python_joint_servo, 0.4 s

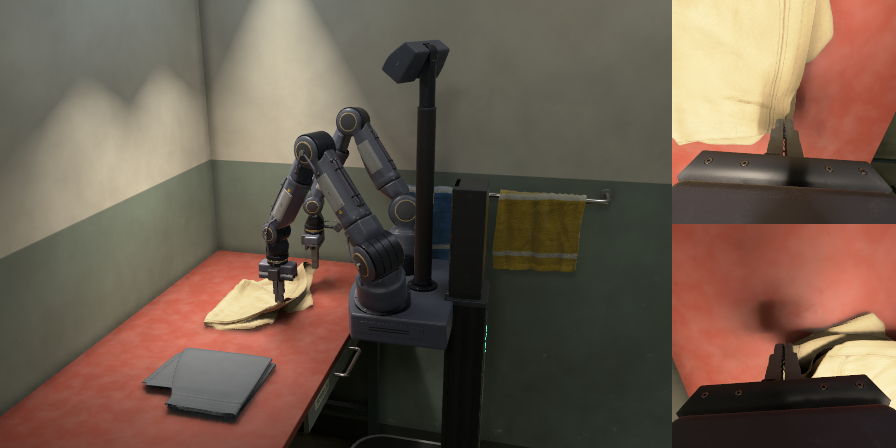R joints -10 34 -21 120 -19 26 5, 386 -239 904, 0 0 -100, -9 100 0, 2. L joints -41 51 -25 109 1 31 112, 410 53 903, 0 0 -100, -100 1 0, 2. Torso joints 583. Base. Camera -292 1799 1768, 27 -91 -32, -96 -28 -2
right.servo_j([-0.183, 0.602, -0.361, 2.095, -0.331, 0.454, 0.096])
right.gripper.move(0.002)
left.servo_j([-0.712, 0.886, -0.436, 1.904, 0.020, 0.539, 1.949])
left.gripper.move(0.002)
torso.move(0.583)
base.move(0.000, 0.000, 0.000)

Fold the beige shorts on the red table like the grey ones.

right.servo_j([-0.135, 0.526, -0.283, 2.053, -0.391, 0.575, -0.120])
right.gripper.move(0.001)
left.servo_j([-0.705, 0.810, -0.437, 1.895, -0.028, 0.615, 1.962])
left.gripper.move(0.001)
